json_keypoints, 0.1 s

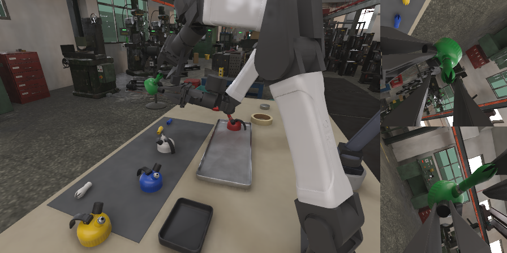R 579 20 182, 94 28 21, -18 -14 97, 18. L 559 41 247, 74 -32 -59, 66 51 55, 36. Camera 178 583 363, 41 -81 -43, -89 -46 1
{"right": {"points": [466.9, -14.2, 156.4, 582.6, 22.1, 163.5, 575.9, 16.9, 200.0]}, "left": {"points": [469.8, 79.0, 317.7, 577.4, 54.9, 262.5, 540.5, 26.2, 231.7]}}

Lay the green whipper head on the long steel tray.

{"right": {"points": [466.9, -14.2, 156.4, 581.8, 21.4, 168.4, 576.9, 17.5, 195.2]}, "left": {"points": [473.8, 81.4, 317.4, 578.7, 65.6, 254.7, 548.6, 20.5, 240.8]}}
